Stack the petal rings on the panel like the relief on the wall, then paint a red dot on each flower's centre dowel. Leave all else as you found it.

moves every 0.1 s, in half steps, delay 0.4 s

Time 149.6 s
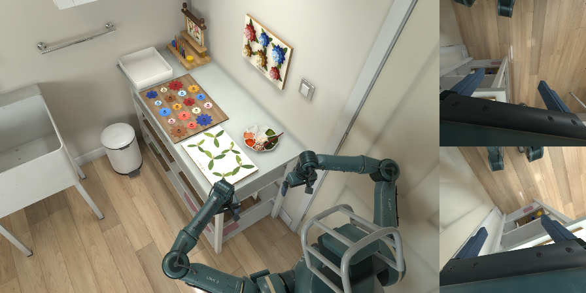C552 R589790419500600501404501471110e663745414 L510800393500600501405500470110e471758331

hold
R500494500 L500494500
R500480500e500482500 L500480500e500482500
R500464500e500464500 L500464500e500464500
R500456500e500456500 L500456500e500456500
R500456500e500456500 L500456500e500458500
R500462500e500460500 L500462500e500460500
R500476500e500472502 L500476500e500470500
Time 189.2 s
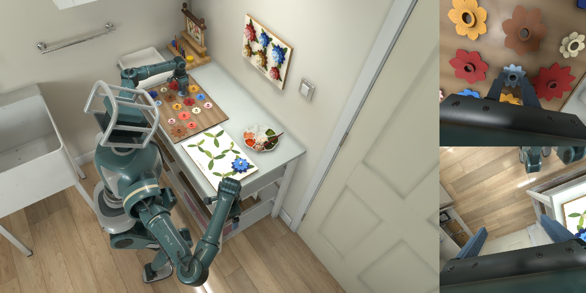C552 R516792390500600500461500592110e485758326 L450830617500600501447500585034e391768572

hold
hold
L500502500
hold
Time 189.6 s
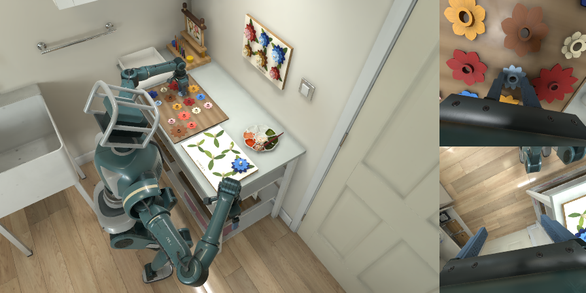C552 R516792390500600500461500592110e485758326 L450830617500600501446500584032e391768572

hold
L500500500
L500488500
L500470500
L503440496
L508420489
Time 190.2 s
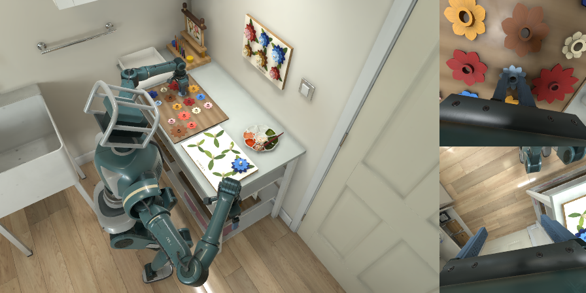C552 R516792390500600500461500592110e485758326 L450831617500600501446500584021e391768572

L519422470
L532440450
Re500500502 L543466430500498502500e508486501
L551488417
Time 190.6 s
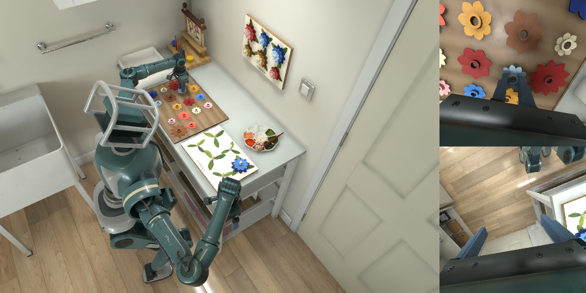C552 R516792390500600500461500592110e485758326 L451819616501600501447500585021e390766572

L554498409498498500500
L554502411
L554502411
L554502411
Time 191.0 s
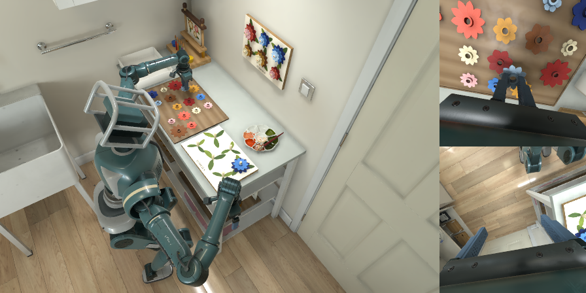C552 R516792390500600500461500592110e485758326 L459810604500600501446499584021e391763572

L554502411
L554502409500498500500e549492495
L554502409
L554500411
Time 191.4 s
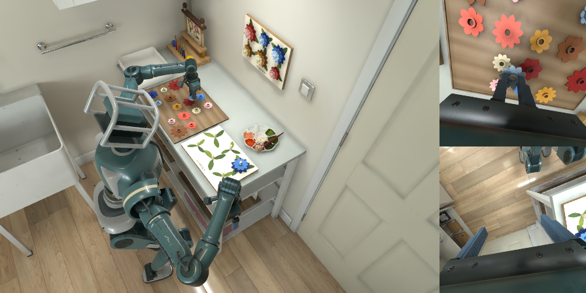C552 R516792390500600500461500592110e485758326 L473810581500600501445499584021e399763572

L554502411498498500500
L554500411
L554500411e568492478
L554502411
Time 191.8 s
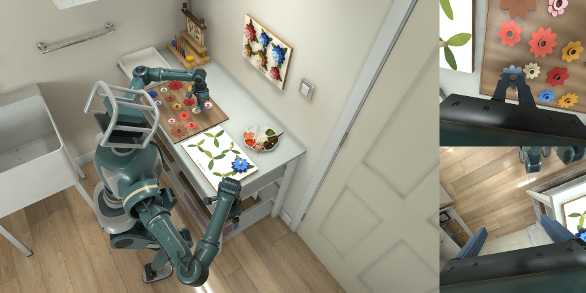C552 R516792390500600500461500592110e485758326 L485811561500600501444499583021e412762571

L554500411
L554500411500498498500
L554502413
L554502411
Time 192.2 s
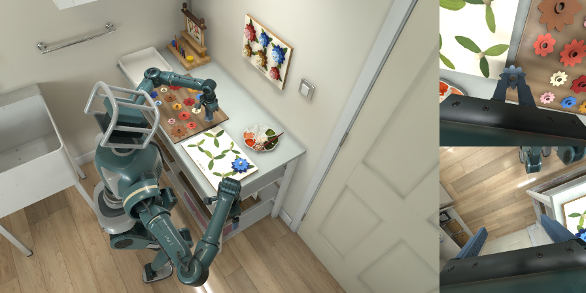C552 R516792390500600500461500592110e485759326 L497811542500600501444499583021e427762566

L554502413e569492446
L554500411498498500500
L556500410
L554502411
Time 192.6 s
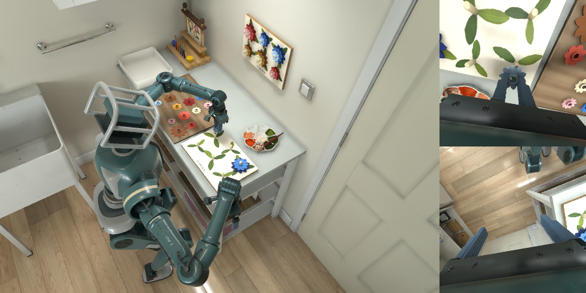C552 R516792390500600500461500592110e485759326 L509811522500600501443499582021e444762556

L551500417
L546500424500498498500
L535500443
L522500465
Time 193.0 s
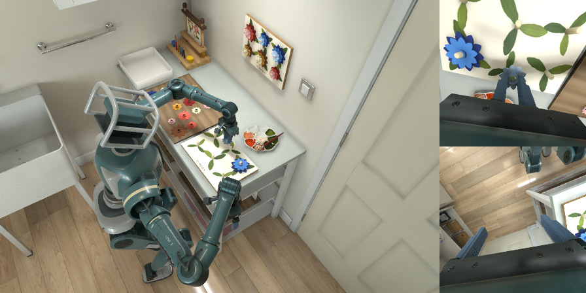C552 R516792390500600500461500592110e485759326 L522811502500600500442500581021e459761541

L511500483
hold
hold
hold
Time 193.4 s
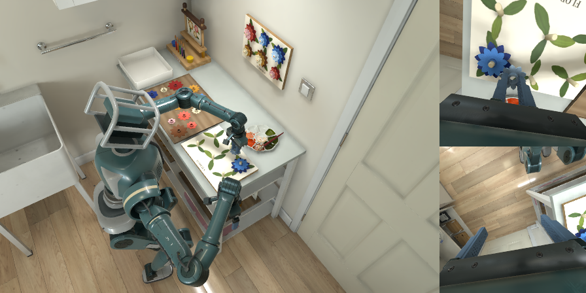C552 R516792390500600500461500592110e485759326 L530811489500600500441500581021e466762528

Re496488497 L508502489
L516504476
L522510463
L526518460
L521524469500502500500
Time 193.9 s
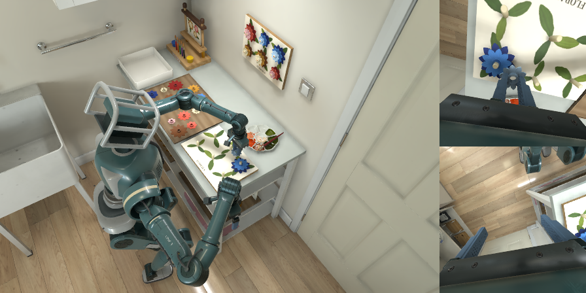C552 R516792390500600500461500592110e485759326 L530811489500600500441500581021e467762528

L508528485
L503528496
L500524500
L500520500
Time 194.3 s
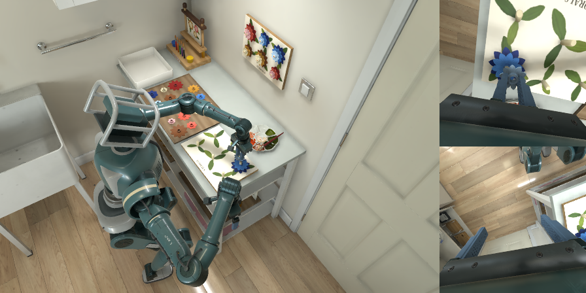C552 R516792390500600500461500592110e485757325 L535814481500600500441500581021e471763517

L500518500
hold
hold
hold
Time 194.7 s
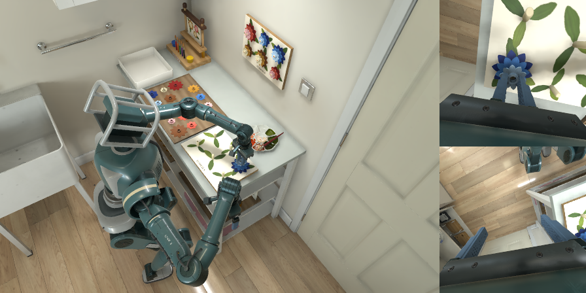C552 R516792390500600500461500592110e485757325 L536819480500600500442500581021e471765517

L500500500
L500500500500500500513
hold
hold
hold
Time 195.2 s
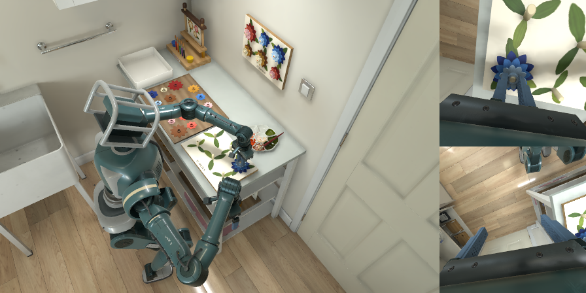C552 R516792390500600500461500592110e485757325 L536822480500600500442500581021e471767517

L500498500
L500486500
L500470502
L492454513
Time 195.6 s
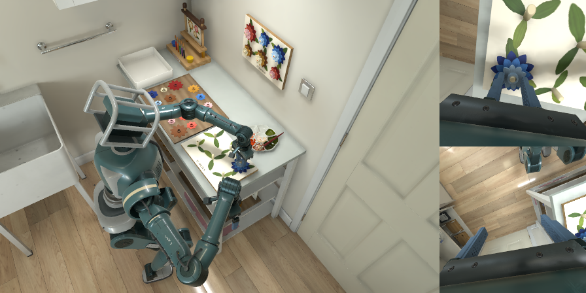C552 R516792390500600500461500592110e485757325 L536822480500600500442500581034e471767517

L484448528e489466533
L467464554
L454488576500502502500
L446500589
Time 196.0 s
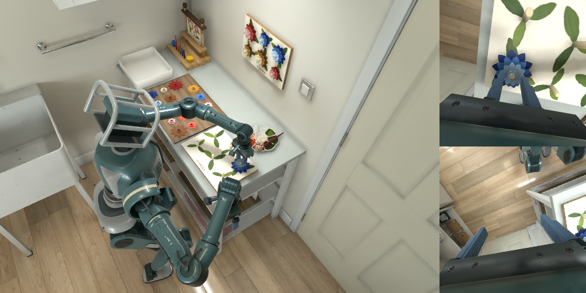C552 R516792390500600500461500592110e485757325 L535816481500600500442500581034e471764518

L443506592500502500500
L443506592500502500500
L443506594500504502500e434500577
L443506592e435498567
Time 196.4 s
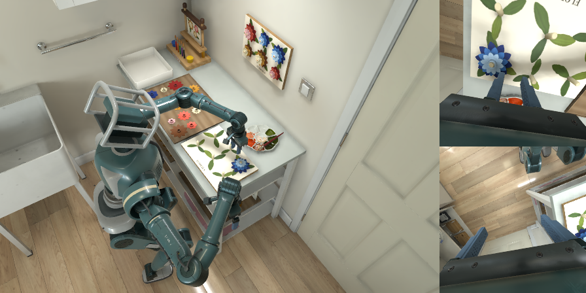C552 R516792390500600500461500592110e485758326 L528811493500600500443500582034e466761530

L443506592e432502560
L443508594500502500500e424502557
L443506594
L443504592502502502500
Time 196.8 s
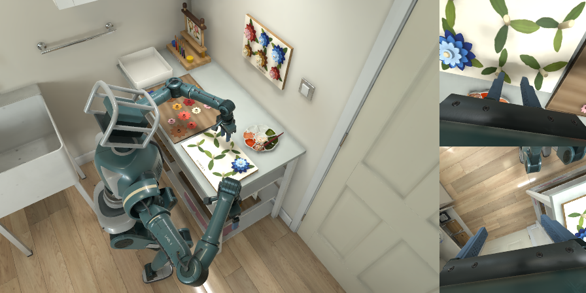C552 R516792390500600500461500592110e485758326 L515812514500600500444500583034e452762549

L446504591502504502500
L445506593
L443506594500502500500
L443506594500502500500
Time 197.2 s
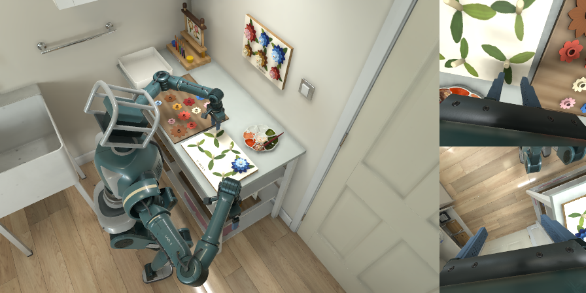C552 R516792390500600500461500592110e485758325 L500814537500600500446500584034e431763564

L443506592500502500500e431498518
L445506593500502500500e437496513
L445504593500502500500e442498507
L443506594500502502500e446502506
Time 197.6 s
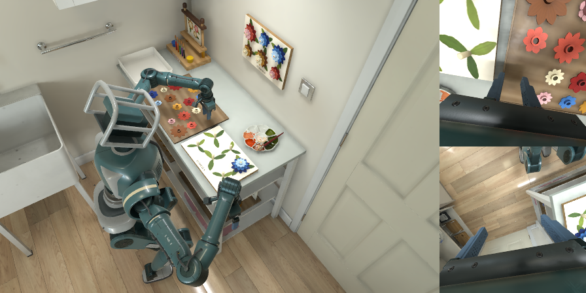C552 R516792390500600500461500592110e485758325 L487815558500600500448500585034e414765570

L443506592502502500500e453500503
L448506587502502500500
L451504582
L462504563500502500500
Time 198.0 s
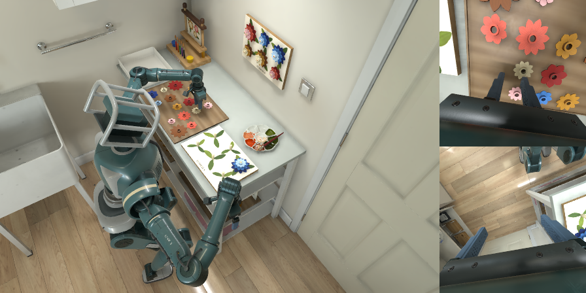C552 R516792390500600500461500592110e485757325 L476816576500600500449500586034e403764572

L478502539
L489500519
hold
hold
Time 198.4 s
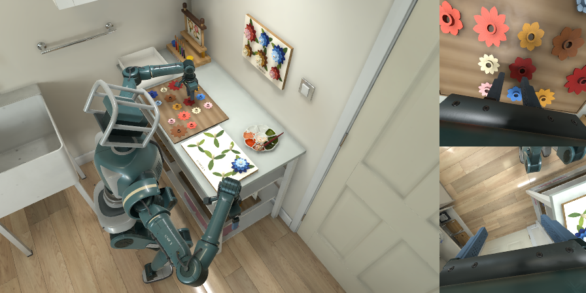C552 R516792390500600500461500592110e485757325 L464817596500600500450500587034e393764572

hold
hold
L500514500
L500530500
L500546500
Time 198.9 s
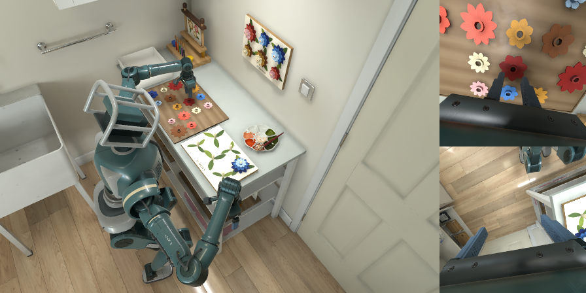C552 R516792390500600500461500592110e485757325 L462817598500600500451500587034e393764572

L500554500500502500500
L500546500
L500532500
L500516500
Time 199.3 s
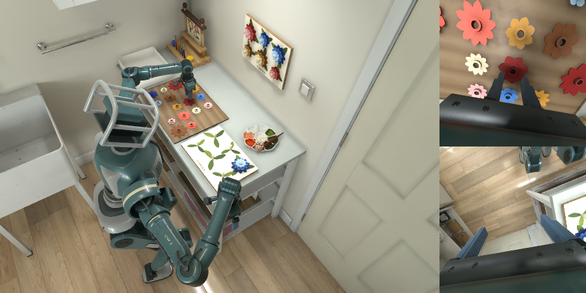C552 R516792390500600500461500592110e485757325 L462823598500600500451500587034e393766572

L500504500
L500502500500500500482
hold
hold
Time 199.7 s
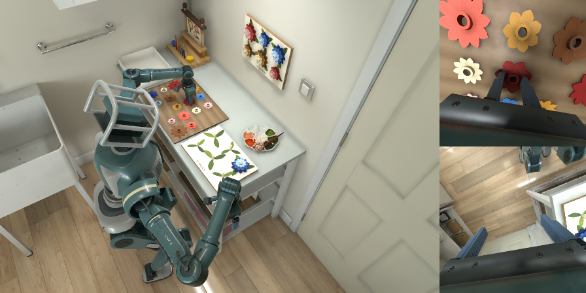C552 R516792390500600500461500592110e485757325 L462831598500600500451500587034e393768572

hold
L500498500
L500486500
L500468500
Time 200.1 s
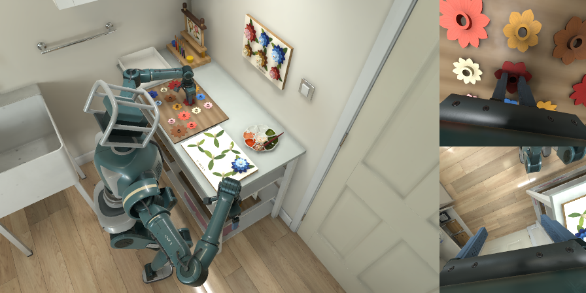C552 R516792390500600500461500592110e485757325 L462831598500600500451500587021e393768572

L503438496
L506418487
L514424464500498500500
Re500502500 L521442441e510480502
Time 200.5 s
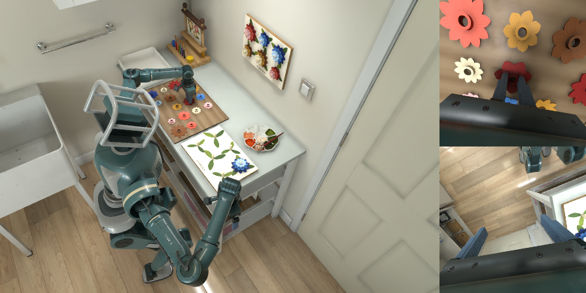C552 R516792390500600500461500592110e485757325 L462828598500600500451500587021e393767572

L531468420500496502500
L535488404
L536500398500496500500
L538502397
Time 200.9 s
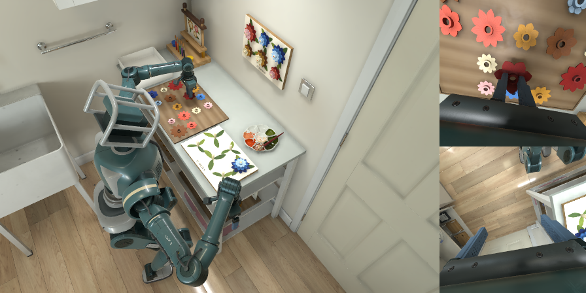C552 R516792390500600500461500592110e485757325 L465812591500600500451500587021e393763572

L538502399498496500500
L538502401498496500500e549496495
L538502401498496500500e556492492
L538500401500496500500
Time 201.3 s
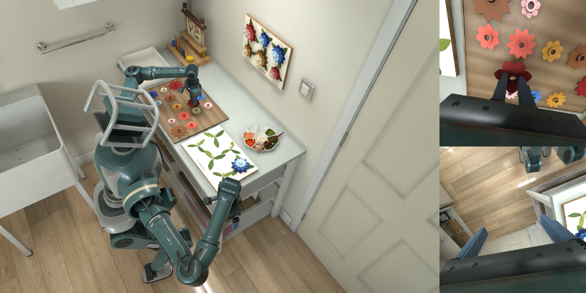C552 R516792390500600500461500592110e485757325 L474810569500600501448499585021e400763572

L536500398500496500500
L536500400498496500500
L538502401498496500500
L538502401e580494468
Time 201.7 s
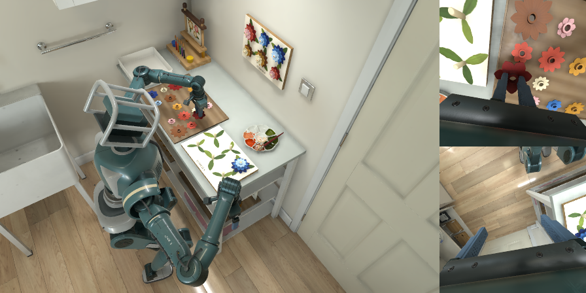C552 R516792390500600500461500592110e485758325 L482811546499600501445499584021e413762571

L538502401500496500500e576490463
L538502401
L538500401500496500500
L538498399
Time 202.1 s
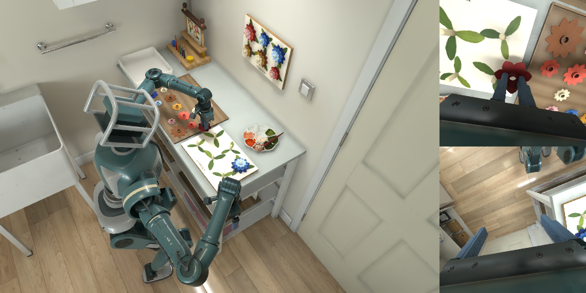C552 R516792390500600500461500592110e485757325 L491811524499600500443499582021e429762565

L536502398498496500500
L538502401498496498500
L537502404500496498500
L532500410
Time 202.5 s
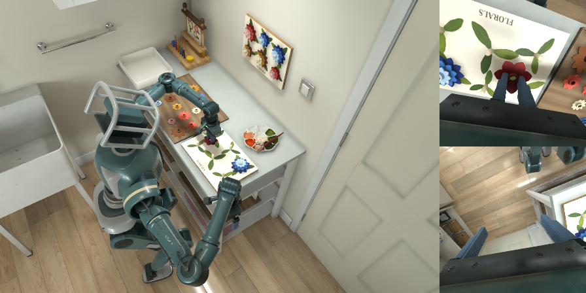C552 R516792390500600500461500592110e485758326 L498811505499600501441499581021e443761557

L524500435498498500500e536492447
L514500460e519494470
L507500483
hold
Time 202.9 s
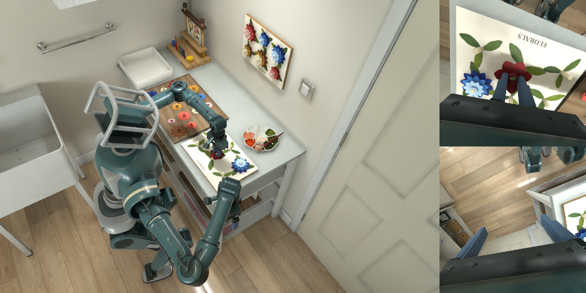C552 R516792390500600500461500592110e485758326 L507811480499600501438499579021e461761538

hold
hold
L504502486
L511504469
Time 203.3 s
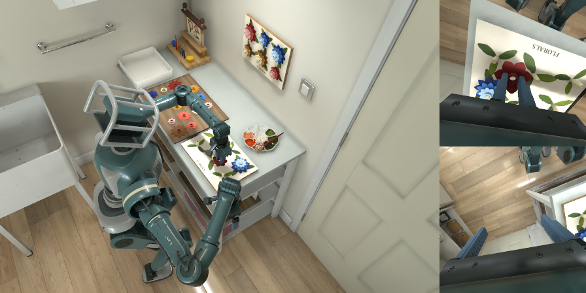C552 R516792390500600500461500592110e485757325 L509811475499600500438500578021e464761534

L517510454502500498500
L520516446
L514526462
L507532481
L503528494
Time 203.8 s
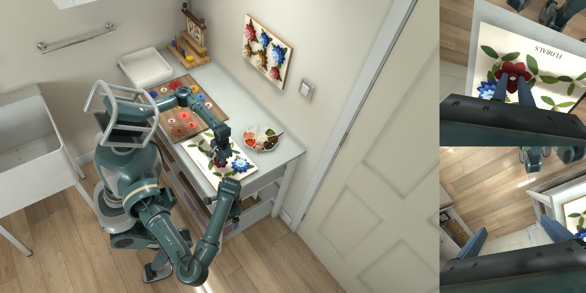C552 R516792390500600500461500592110e485757325 L511812470499600500438500578021e467761528

L500526500
L500532500
L500536500
L498534500
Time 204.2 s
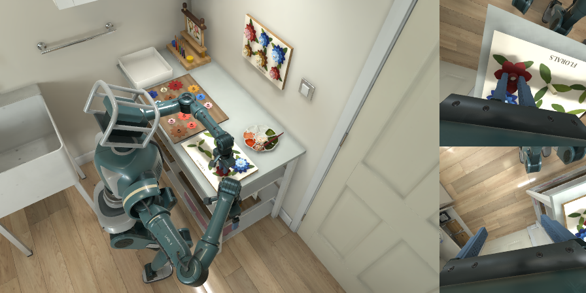C552 R516792390500600500461500592110e485757325 L514817464500600501438499578021e469764523

L500526500
L500514500
hold
hold
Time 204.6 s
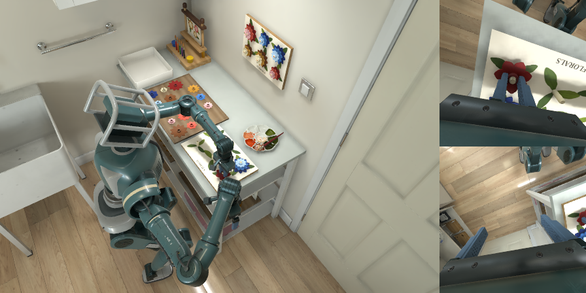C552 R516792390500600500461500592110e485757325 L514825464500600501438499578021e469769523

L500500500500500500513
Le500494500
hold
hold
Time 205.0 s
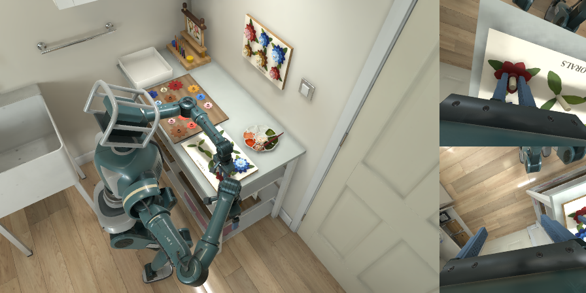C552 R516792390500600500461500592110e485757325 L514828464500600501438500578021e469770523

L500498500
L500484500
L500466500
L499442504
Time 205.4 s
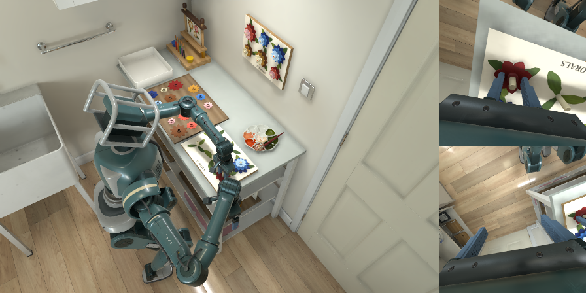C552 R516792390500600500461500592110e485757325 L514828464500600501438500578034e469769523

L494426511
L483438532500502500500
L473466555500504500500e473476555
L462488577500506500500
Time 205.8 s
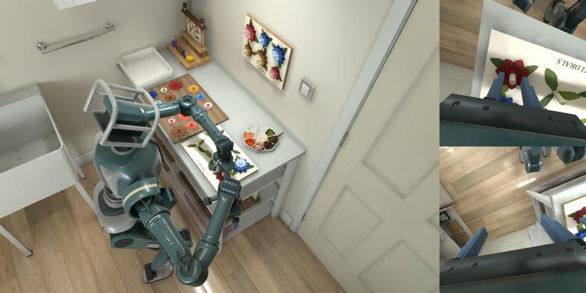C552 R516792390500600500461500592110e485757325 L514823464500600501438500578034e469767523

L453502592500506502500
L451508598500506502500
L450510600500508502500
L451508598500508500500
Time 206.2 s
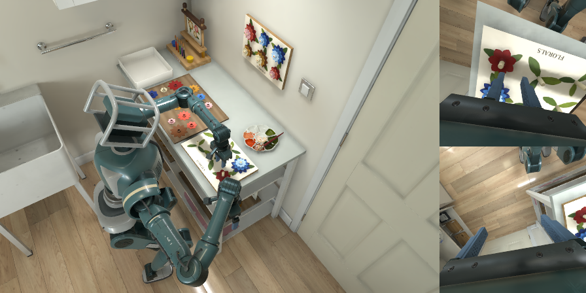C552 R516792390500600500461500592110e485758325 L508811475501600501440500580034e463760535

L451508598500506500500e418502570
L451508598500506502500e413500564
L451508598500508502500e411500555
L451508596500508500500
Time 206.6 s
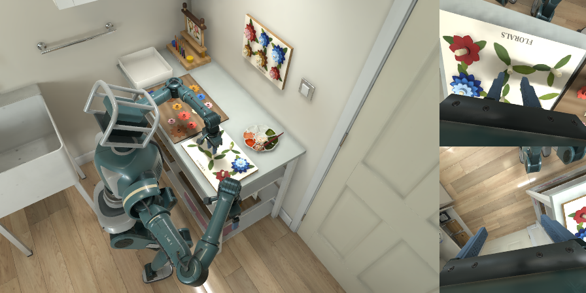C552 R516792390500600500461500592110e485758325 L497813497501600500445500583034e447763553

L451506598500506500500
L450508600500506502500
L451508596502508502500
L453508592502506500500
